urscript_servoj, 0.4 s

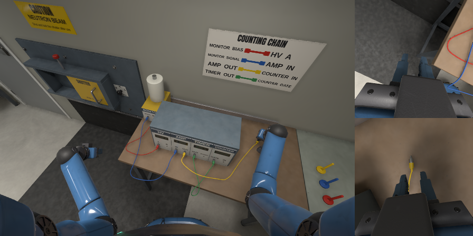R joints 30 16 82 -1 -74 2, 551 -499 88, 35 -21 -91, -52 -85 0, 28. L joints 37 2 101 19 -79 -37, 478 426 105, 50 0 -86, -1 -100 0, 26. Torso joints 806. Base. Head 0 52. Camera 98 -15 876, 62 1 -79, 0 -100 -1
servoj([0.5156, 0.2865, 1.4322, -0.0233, -1.2966, 0.0303]) # right
rq_move(180) # right
servoj([0.6507, 0.0265, 1.7634, 0.3246, -1.3757, -0.6494]) # left
rq_move(186) # left
set_torso([0.806])
set_base([0.000, 0.000, 0.0000])
set_head([-0.0009, 0.9091])

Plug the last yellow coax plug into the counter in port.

servoj([0.5184, 0.3320, 1.3001, -0.0279, -1.2122, 0.0422]) # right
set_head([-0.0002, 0.9104])
